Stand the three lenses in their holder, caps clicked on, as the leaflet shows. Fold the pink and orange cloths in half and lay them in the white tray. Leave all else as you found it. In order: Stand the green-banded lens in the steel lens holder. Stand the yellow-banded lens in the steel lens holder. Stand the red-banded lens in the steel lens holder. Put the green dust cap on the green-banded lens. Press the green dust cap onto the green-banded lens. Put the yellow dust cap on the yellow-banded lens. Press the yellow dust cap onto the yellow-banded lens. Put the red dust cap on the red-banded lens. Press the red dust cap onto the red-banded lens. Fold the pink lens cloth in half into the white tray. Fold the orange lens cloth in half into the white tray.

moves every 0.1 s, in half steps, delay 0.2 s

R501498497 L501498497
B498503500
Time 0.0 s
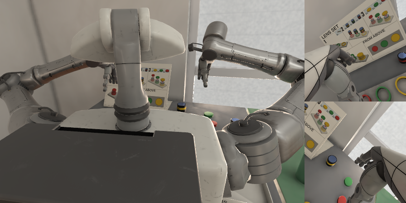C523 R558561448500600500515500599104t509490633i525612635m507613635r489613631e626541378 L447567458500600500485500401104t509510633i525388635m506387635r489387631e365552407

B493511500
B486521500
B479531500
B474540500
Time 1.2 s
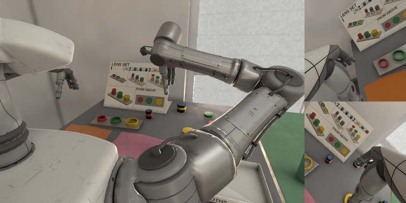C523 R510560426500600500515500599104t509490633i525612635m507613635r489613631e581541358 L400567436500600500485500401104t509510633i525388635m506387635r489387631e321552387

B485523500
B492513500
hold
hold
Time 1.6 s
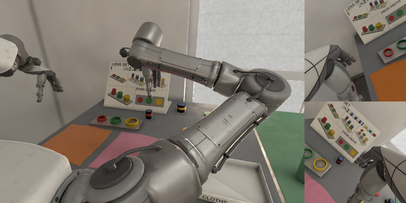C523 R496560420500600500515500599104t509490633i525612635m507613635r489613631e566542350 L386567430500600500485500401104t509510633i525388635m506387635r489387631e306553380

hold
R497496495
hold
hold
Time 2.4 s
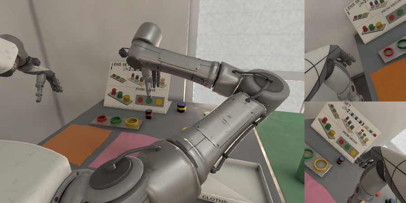C523 R496561420500600500515500599104t509490633i525612635m507613635r489613631e564541350 L386567430500600500485500401104t509510633i525388635m506387635r489387631e304552379

hold
Rr500499500
Rr499479500
Ri501500500r499445485
Rr500436458
Rr501455444
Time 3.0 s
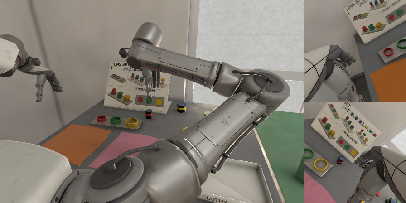C523 R496561420500600500515500599104t509490633i525612635m507613635r488600632e564541350 L386567430500600500485500401104t509510633i525388635m506387635r489387631e304552380

Rr502484457
Rr501498480
Rr501500494
Rr500500498
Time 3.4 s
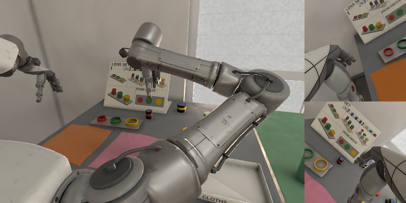C523 R496561420500600500515500599104t509490633i526612635m507613635r489543575e564541350 L386567430500600500485500401104t509510633i525388635m506387635r489387631e304552380

Lr500502500
Rr500500499 Lr499521500
Li501500500r499555485
Lr500563458
Lr501545444
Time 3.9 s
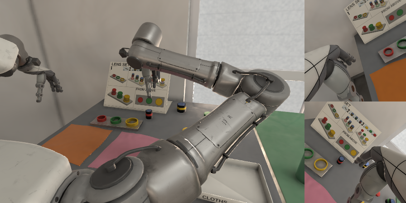C523 R496561420500600500515500599104t509490633i526612635m507613635r489543572e564541350 L386567430500600500485500401104t509510633i525388635m506387635r488400632e304552380

Lr502516457
hold
Lr501500494
R504500498t501504501i500498501m500498500 Lr500500498
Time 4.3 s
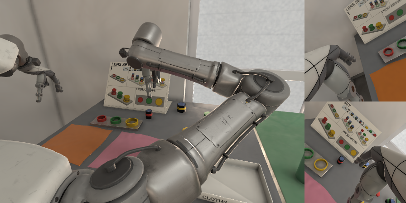C523 R496561420500600500515500599104t509490633i526612635m507613635r489543571e564541350 L386567430500600500485500401104t509510633i526388635m506387635r489457575e304552380

R522506502t501507501i500494501m500495500
R546512505500502500500t502510500i500491500m500492500
R573520509500504500500t502510500i500492499m500490500
R592526512500506500500t502510500i500495498m500489500
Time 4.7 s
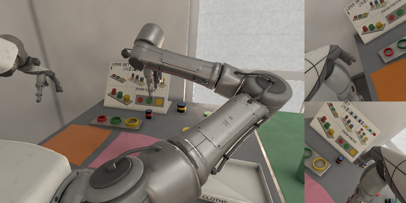C523 R499562421500600500515500599096t510495634i526606637m507609635r489543571e565542349 L386567430500600500485500401104t509510633i526388635m506387635r489457572e304552380

R602530514t502510500i500495499m500489500
R604532513502504499500t501504500i500495500m500490500
R604532513502506499500t501504500i500494500m500495500
R605532515502506499500t500503500i500494500m500496500
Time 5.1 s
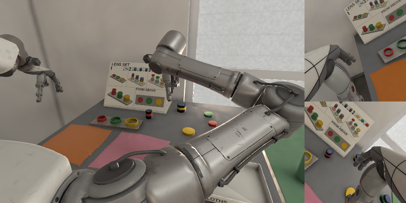C523 R519568424500600499518501598073t512508634i526598635m506596635r489543571e572546339 L386567430500600500485500401104t509510633i526388635m506387635r489457572e304552379

R605532515500506500500t500501500i500499500m500499500
R605532515500506500500t500506500i500497500m500496499r500500499e514506463
R603530516502506499500t500501500m500499500r500501500
R602530514502506499500t500504500i500497500m500498500
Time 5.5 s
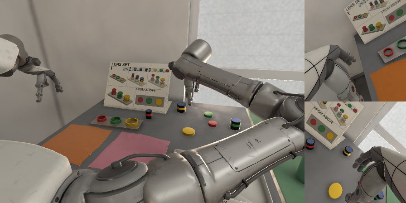C523 R541575427499600499522501598066t512510634i526593635m506591635r489543571e578549328 L386567430500600500485500401104t509510633i526388635m506387635r489457572e304552379

R602530514502506499500t500498500i500499500m500501500r500500501
R603530516
R603532516502504499500
R602532514501506497500
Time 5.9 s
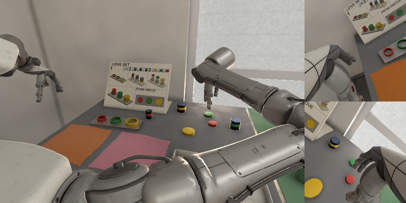C523 R564582431499600499526501597061t512513634i526591635m506590635r489544572e580551322 L386567430500600500485500401104t509510633i526388635m506387635r489457572e304553380

R601530515501506497500
R599532516502506499500
R592540515502506499500e495518521
R579546513
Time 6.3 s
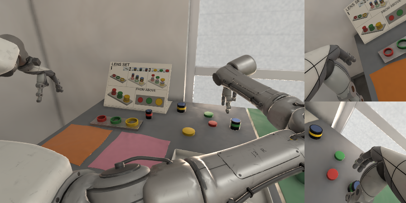C523 R586589435499600499529501596063t512511634i526591635m506590635r489543572e580554322 L386567430500600500485500401104t509510633i526388635m506387635r489457572e304553380

R549546508501504497500
R520542503
R500524500
hold
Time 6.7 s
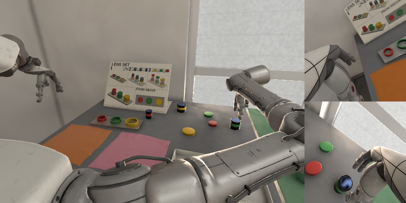C523 R601599437500600500532500595063t512511634i526591635m506590635r489543572e579558325 L386567430500600500485500401104t509510633i526388635m506387635r489457572e304552379

hold
hold
R497498499
hold
R497496499
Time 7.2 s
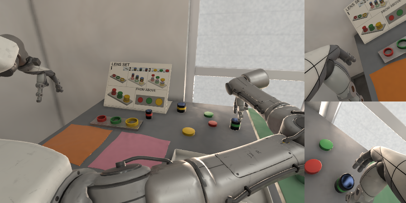C523 R601601437500600500532500595063t512511634i526591635m506590635r489543572e580559325 L386567430500600500485500401104t509510633i526388635m506387635r489457572e304552379

R495494498
hold
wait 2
R497516499t501504500i500496500m500497500
R497534499t501505500i500495500m500495500
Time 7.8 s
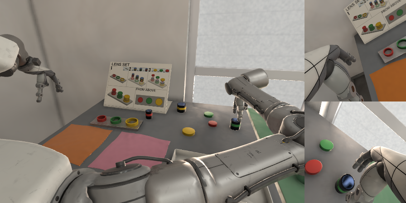C523 R601601437500600500532500595063t512511634i526591635m506590635r489543572e580559325 L386567430500600500485500401104t509510633i526388635m506387635r489457572e304552379

R497540499i500495500
R497534499t501504500i500495500m500496500
R497520499t501504500i500495500m500496500
Ri500495500m500496500
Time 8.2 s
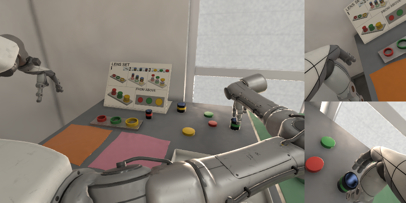C523 R601607437500600500532500595054t513515634i525586635m506586635r489543572e580562325 L386567430500600500485500401104t509510633i526388635m506387635r489457572e304552379

Rt501504500i500495500m500496500
Rt501504500i500495500m500496500
Ri500495500m500496500
Rt500499500i500501500m501496500
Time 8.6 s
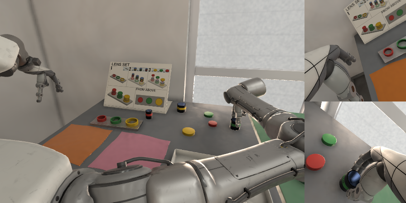C523 R601610437500600500532500595045t513520634i525580635m506582635r489543572e580563325 L386567430500600500485500401104t509510633i526388635m506387635r489457572e304552379

Ri500501500m501496500
Rt500501500i500499500m500501500
Rt501509499i500495499m500498499r500500498
Rt501518497i499491498m499494498r500500497
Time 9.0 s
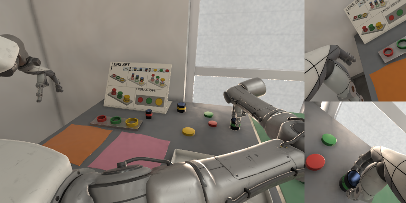C523 R601610437500600500532500595043t513519634i526579635m507577635r489543572e580563325 L386567430500600500485500401104t509510633i526388635m506387635r489457572e304552379

Rt502523495i499488497m500490497r500500497
Rt501521496r500500497
Rt501521495i498488498r500500497
Rt501521495i498488498r500500497
Rt501521495r500500497
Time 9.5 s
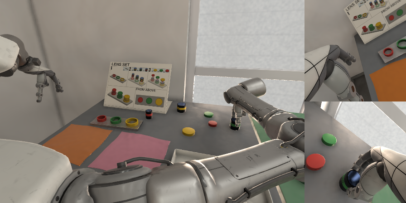C523 R601610437500600500532500595038t514523634i526577635m507576634r489543568e580563325 L386567430500600500485500401104t509510633i526388635m506387635r489457572e304552379

R498496496t501521495r500501497
Rt501521495r500501497
Rt501521495r500501497
Rt501521495
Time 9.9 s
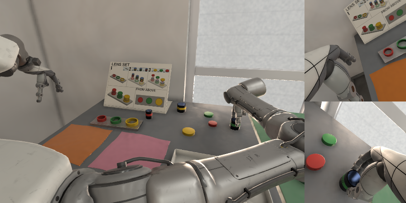C523 R601610437500600500532500595038t514523634i526578635m507576634r489544564e580563325 L386567430500600500485500401104t509510633i526388635m506387635r489457572e304552379

Rt501521495r500501498
R497484499t501521495
R495462498t501521495r499501499
R475444500t501521495r499501499
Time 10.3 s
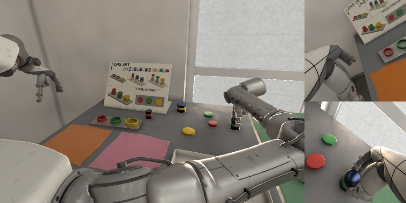C523 R601610437500600500532500595038t514523634i526578635m507576634r489545561e580563325 L386567430500600500485500401104t509510633i526388635m506387635r489457572e304552379

R446434504500498500500t501521495
R420444506500496500500t501521495
R401468509500494500500t501521495e495490512
R390490510500494500500t501521495e494498514
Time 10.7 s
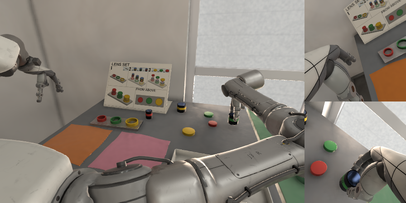C523 R595600438500600500532500595038t514523634i526578636m507576634r488546560e580560325 L386567430500600500485500401104t509510633i526388635m506387635r489457572e304552379

R388496511500494500500t501521495
R387496510499494503500t501521495
R387496510499494503500t501521495
R387496510500494500500t501521495
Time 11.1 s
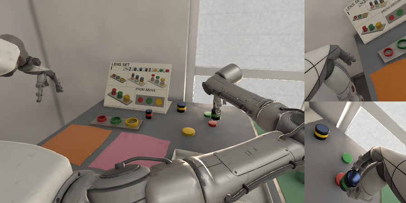C523 R574597440501600500528500596038t514523634i526578636m507576634r488546560e579558328 L386567430500600500485500401104t509510633i526388635m506387635r489457572e304553380

R389498509500492500500t501521495
R389498509500492500500t501521495
R390496510500494500500t501521495e474510554
R390496510499494503500t500521495e471506556
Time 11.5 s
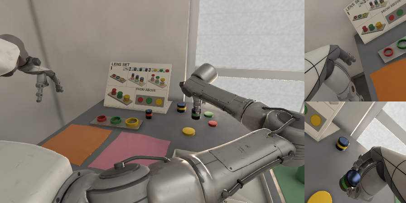C523 R550597443501600500523500597038t514523634i526578636m507576634r488546560e576561335 L386567430500600500485500401104t509510633i526388635m506387635r489457572e304553380

R387496510499492503500t500521495e466506561
R387498510500492500500t500521495
R390496510500494500500t500521495
R390496510501494502500t500521495
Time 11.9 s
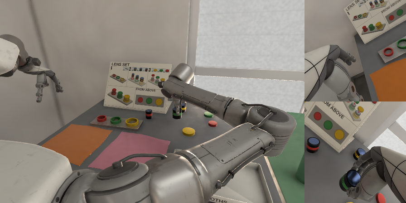C523 R526597445500600500519500598038t514523634i526578636m507576634r488546560e570563346 L386567430500600500485500401104t509510633i526388635m506387635r489457572e304553380

R389498509501492502500t500521495
R389496509500492500500t500521495
R389496509500494500500t500521495e438504562
R390496510500494500500t500521495e434502560
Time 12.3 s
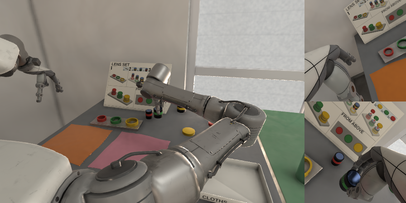C523 R503597448500600500514500599038t514523634i526578636m507576634r488546560e560565359 L386567430500600500485500401104t509510633i526388635m506387635r489457572e304552380

R392498510500494500500t500521495e432500556
R392498510501494502500t500521495
R391496508501492502500t500521495
R394496509500492500500t500521495
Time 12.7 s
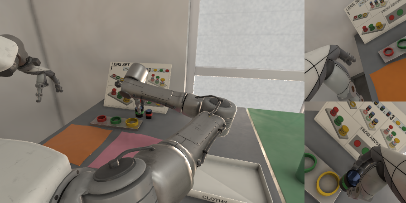C523 R479597450500600500509500600038t514523634i526578636m507576634r488546560e547565372 L386567430500600500485500401104t509510633i526388635m506387635r489457572e304552379

R397498507500494500500t500521495
R415504506503496501500t500521495
R450518504503496501500t500521495
R479520500t500521495
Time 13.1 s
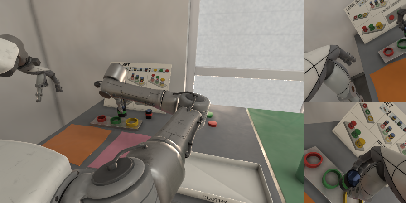C523 R456596453500600499504501600038t514523634i526578636m507576634r488546560e530566382 L386567430500600500485500401104t509510633i526388635m506387635r489457572e304552380

R496510497t500521495
R501500497t500521495
Rt500521495m500492498
Rt500521495
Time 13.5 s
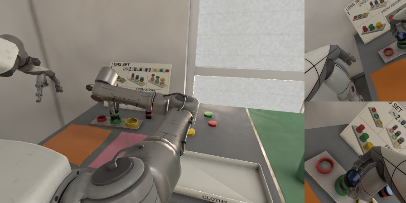C523 R449600454500600500503500600038t514523634i526578636m507576634r488546560e525568384 L386567430500600500485500401104t509510633i526388635m506387635r489457572e304552380

Rt500521495
Rt500521495
R505498497t500521495e504496498
R507498496t500521495
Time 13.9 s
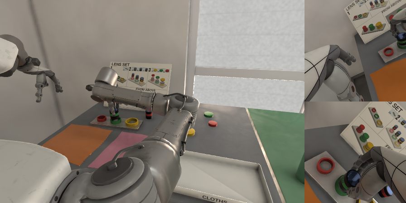C523 R449600454500600500503500600038t514523634i526578636m507576635r488546560e525568384 L386567430500600500485500401104t509510633i526388635m506387635r489457572e304552379

Rt500521495
Rt499521495
Rt499521495
Rt499521495
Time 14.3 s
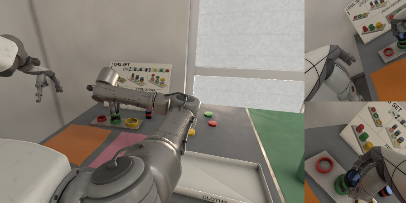C523 R449600453500600500503500600038t514523634i526578636m507576635r488546560e525568384 L386567430500600500485500401104t509510633i526388635m506387635r489457572e304552379

R501500497t499521495
R501502497503500501500t499521495
R502506499t499521495
R502508499501500502500t499521495
R501508497t499521495
R501508497t499521495
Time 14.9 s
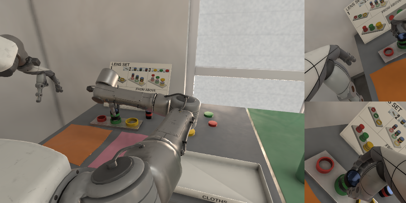C523 R449601454500600501503499600038t514523634i526578636m507576635r488546560e526568383 L386567430500600500485500401104t509510633i526388635m506387635r489457572e304552379

R501508497t499521495
R501508497t499521495
R503508496t499521495
R503508496t499521495
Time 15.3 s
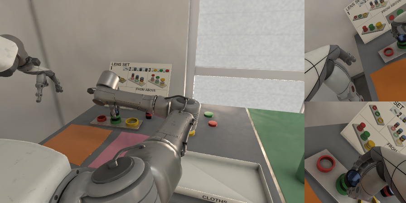C523 R449604454499600501503499600038t514523634i526578636m507576635r488546560e526570383 L386567430500600500485500401104t509510633i526388635m506387635r489457572e304552379

R504506498t499521495
Rt499521495
Rt499521495
R501496497t499521495
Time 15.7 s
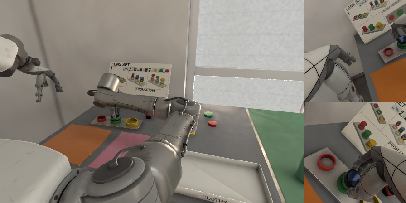C523 R449606454499600501503499600038t514523634i526578636m507576635r488546560e526572383 L386567430500600500485500401104t509510633i526388635m506387635r489457572e304552379

Rt499521495
Rt499521495
R501498497t499514497i499492498m500494498
R501500497t500503500i500498500m500499500
Rt500499500i500501500m500501500
hold
R503490496t500499500i500501500m500501500
R504468498i500501500m500501500
R511444499t499497500i500504500m500504500
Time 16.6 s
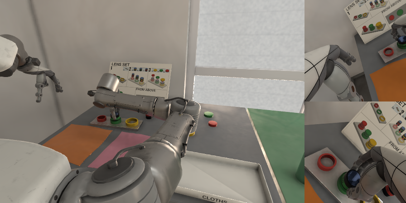C523 R449606454499600501503499600042t514521634i526579636m507578635r488546560e526572383 L386567430500600500485500401104t509510633i526388635m506387635r489457572e304552379

R531430504500502500500t499493500i499507500m500508500r500498504
R559430509t499491500i499510500m500510500r500499506e532458488
R588456517500502500500t498490500i500510500m500511500r500500507e548470479
R605480519500504500500t499492500i500508500m500509500r501499506
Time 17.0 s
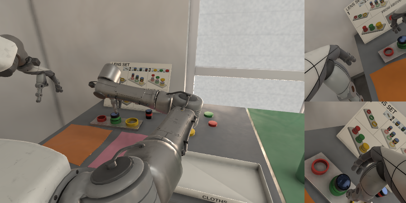C523 R453595455499600501503499600052t513516634i526585636m507584635r488545562e527566383 L386567430500600500485500401104t509510633i526388635m506387635r489457572e304552379

R612496520r501499505
R613498522500504500500r501498504
R613498522r500499502
R610498521500504500500
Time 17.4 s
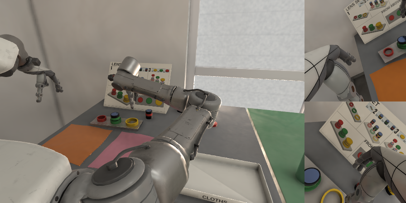C523 R475591459499600501505499600071t511507634i526594636m507594635r489544570e539563377 L386567430500600500485500401104t509510633i526388635m506387635r489457572e304552379

R610498521e540492470
R610500521499504498500
R611498525
R606498530500504500500
